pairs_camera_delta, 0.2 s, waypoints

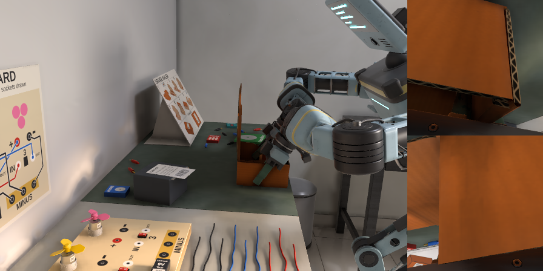R 184 65 1368, -66 70 27, -12 26 -96, 23. L 162 131 1155, -53 80 28, -12 26 -96, 9. Base. Camera 1232, 1 -96 -26

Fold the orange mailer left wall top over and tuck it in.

R: position x=+4 y=-15 z=-4 rotation rx=+0.0 ry=-0.1 rz=+0.6 grip=+8 | L: position x=-1 y=+0 z=+0 rotation rx=+0.0 ry=-0.3 rz=+0.4 grip=-9 | base forward=+0 left=+0 turn_left=+0.0
